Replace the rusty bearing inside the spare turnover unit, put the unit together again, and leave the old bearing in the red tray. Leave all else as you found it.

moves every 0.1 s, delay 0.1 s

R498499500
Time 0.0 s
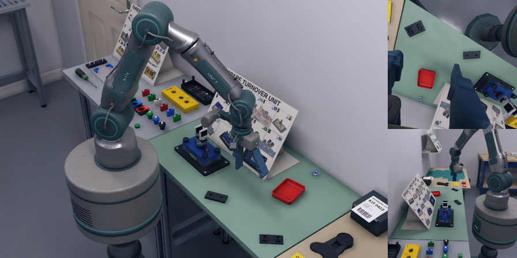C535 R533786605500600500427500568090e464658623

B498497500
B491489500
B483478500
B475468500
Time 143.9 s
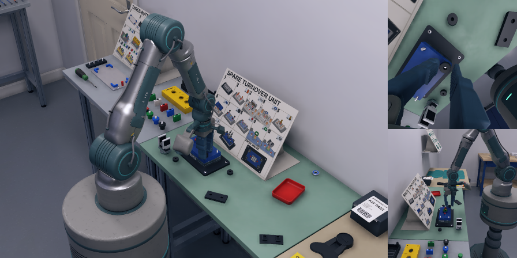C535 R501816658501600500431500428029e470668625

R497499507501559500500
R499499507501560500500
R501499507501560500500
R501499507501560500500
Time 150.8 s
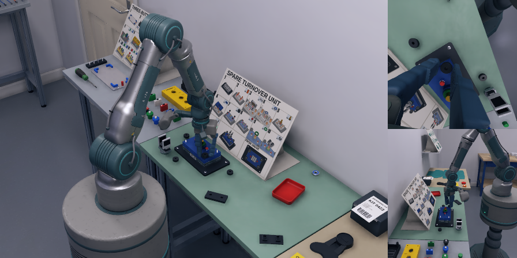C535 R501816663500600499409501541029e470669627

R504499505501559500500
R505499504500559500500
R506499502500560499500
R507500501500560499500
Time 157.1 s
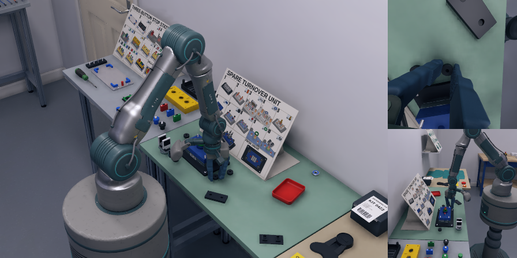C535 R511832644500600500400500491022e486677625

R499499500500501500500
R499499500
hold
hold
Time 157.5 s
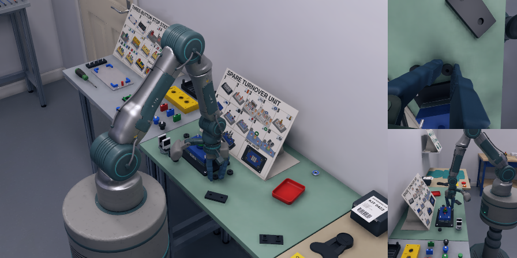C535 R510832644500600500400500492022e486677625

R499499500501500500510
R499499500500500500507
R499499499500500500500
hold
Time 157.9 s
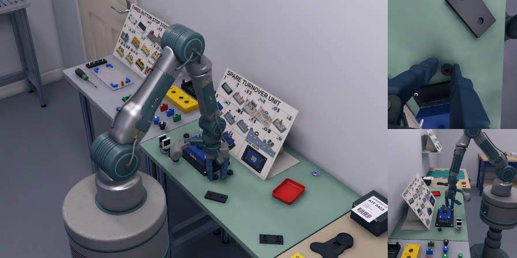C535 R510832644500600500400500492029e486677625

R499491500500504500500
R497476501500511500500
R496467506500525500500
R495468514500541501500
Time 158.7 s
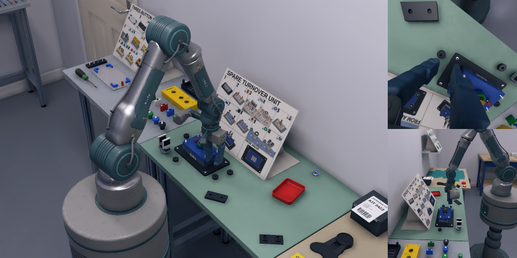C535 R508814656499600502438498579029e474668621

R495485530502556501500
R495487531502556500500
R495489532502555499500
R495491531502555499500
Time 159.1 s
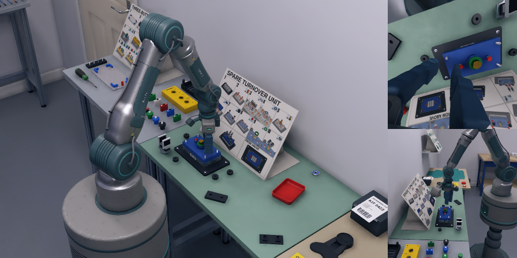C535 R506809669501600504517495598029e469667624

R496494531502555499500
R496498531502554498500
R496500524502542498500
R497499512501520499500
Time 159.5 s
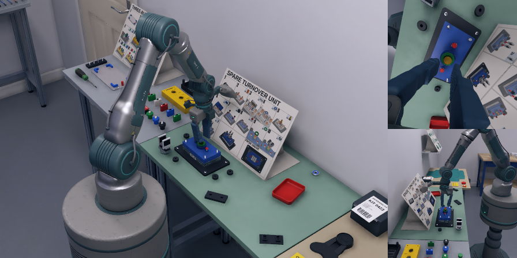C535 R504808682506600504580493560029e466669630

hold
R500499498
hold
hold
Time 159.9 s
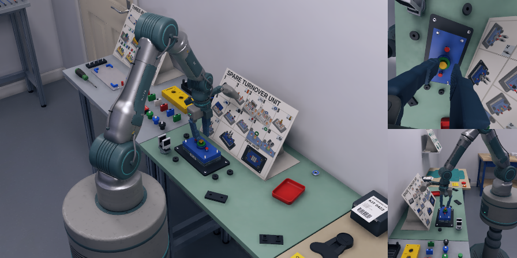C535 R504807683506600504582492557029e466669631

hold
R500499498
hold
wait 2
R501504498500501500518
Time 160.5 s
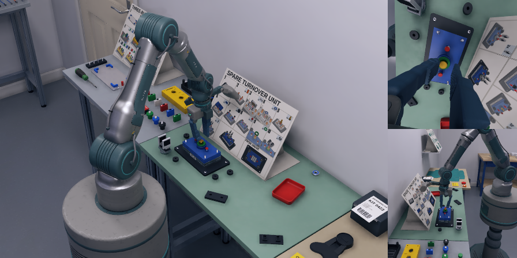C535 R504808683506600504582492557029e466669630

R502509498
R502511499
R500511499
R499514499
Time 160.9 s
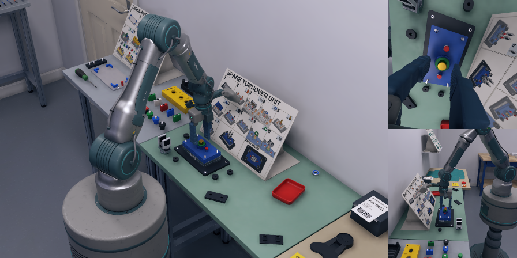C535 R505812683506600504582493556047e468672633

R499517499
R499514499
R498508497
R498502497
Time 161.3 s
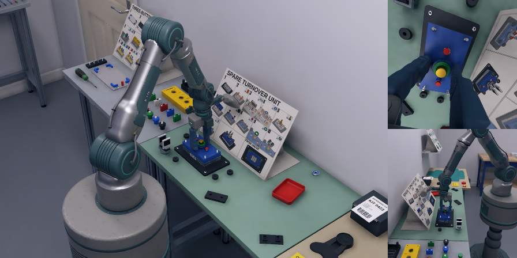C535 R505818682506600504582493557047e470675636

hold
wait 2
R500499500500500500460
R500499500500500500460
R499499499500500500460
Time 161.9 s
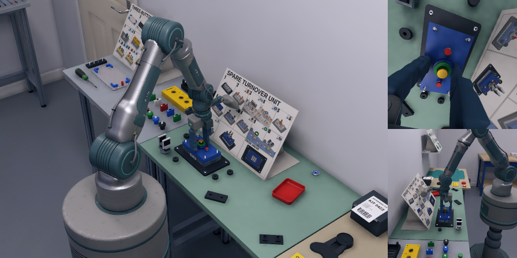C535 R505819682506600504582493557047e470675636

hold
R499499499500500500490
R500499499500500500490
R500493499500500500490
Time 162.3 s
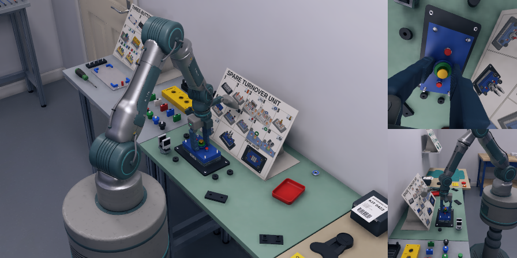C535 R505819682506600504582492556039e470675636

R499480499
R499465499
R500453497
R505455491
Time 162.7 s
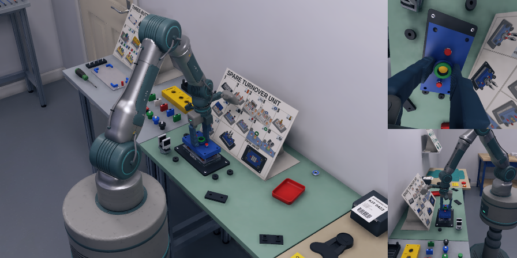C535 R504809682507600504582492557039e465668629

R513467480
R521481468
R527489457
R530496452500500500500
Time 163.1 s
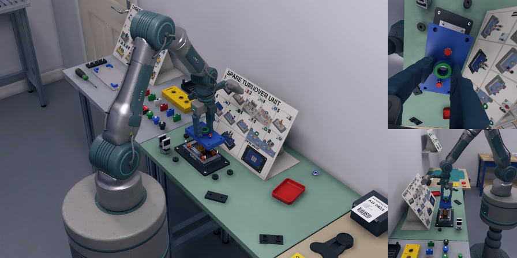C535 R511797672506600505582492557039e465662618

R531504451
R530512452
R530517453
R529519454
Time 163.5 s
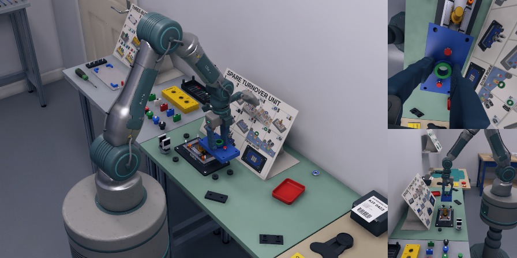C535 R524800651506600505582492557039e473663610

R529520454
R528521454
R528522455
R528522455
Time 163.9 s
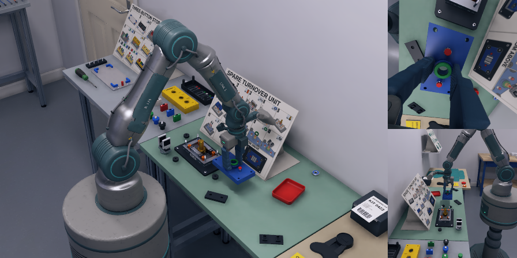C535 R537809632506600505582492557039e486668604

R528522455
R525523460
R519525470
R511524482
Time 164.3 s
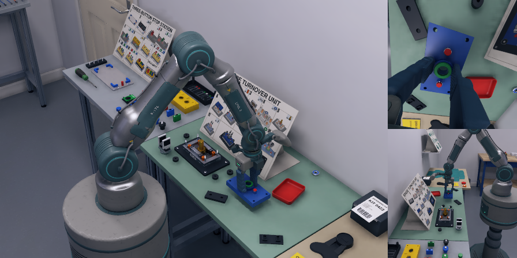C535 R549820614506600505582492557039e498675597

R504517492
R500508498
R499502500
hold
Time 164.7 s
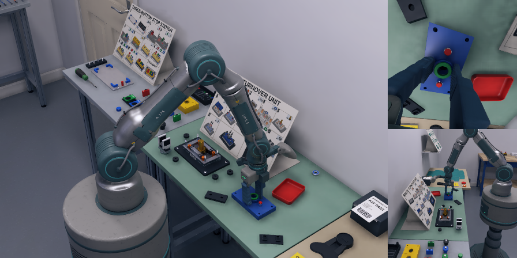C535 R551827611507600504582492557039e502679597

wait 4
R498498500
hold
R498498501
hold
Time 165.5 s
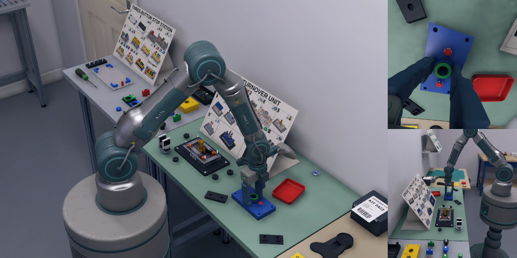C535 R551827611507600504582492557039e502679597

hold
R499499499500500500510
R498499499500500500508
hold
hold
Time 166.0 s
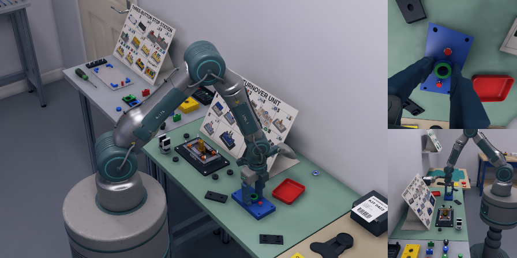C535 R551827611506600504582492557047e502679597

R499497500
R499485501
R498471504
R490470514
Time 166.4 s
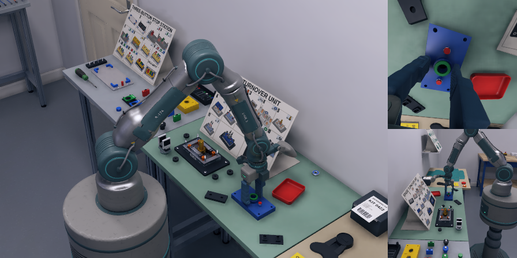C535 R551821611507600504582492557047e498675597

R482478526499500501500
R473486539
R467489547499500501500
R464490549500500502500
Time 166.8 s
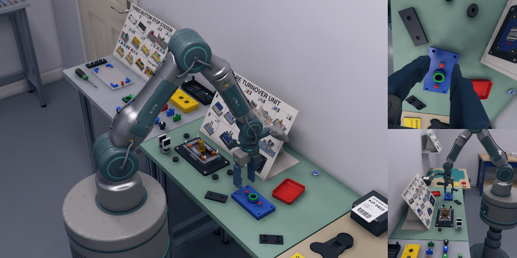C535 R541814627506600503582494557047e489670604

R463490549500500502500
R464491549500500502500
R464491550
R464490551500499501500
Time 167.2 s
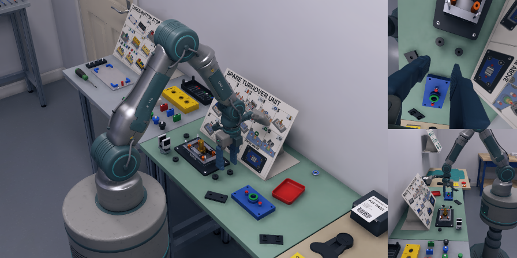C535 R526810648504600502582496556047e479668615

R464490551499499502500
R464491550
R465492549500500502500
R467496546500500502500
